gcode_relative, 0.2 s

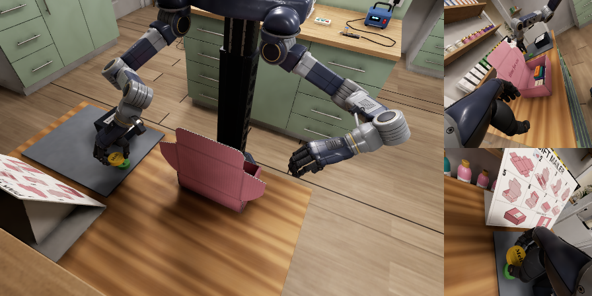R 602 -125 945, 1 0 -100, 79 -62 1, 42, tips 15 19 124, 21 75 125, 4 76 126, -13 69 122, -28 71 109. L 426 433 1022, 13 -23 -96, -46 85 -26, 58, tips 15 -10 125, 21 -83 125, 4 -84 125, -13 -84 121, -28 -86 109. Base. Camera 968 405 1609, -63 -27 -73, -43 90 4

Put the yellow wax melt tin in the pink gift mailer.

T1 G91 G1 X-36.9 Y39.6 Z9.8 A-0.1 B0.2 C4.8 S26.7
T2 G91 G1 X0.0 Y0.0 Z0.0 A0.0 B0.0 C0.0 S57.6
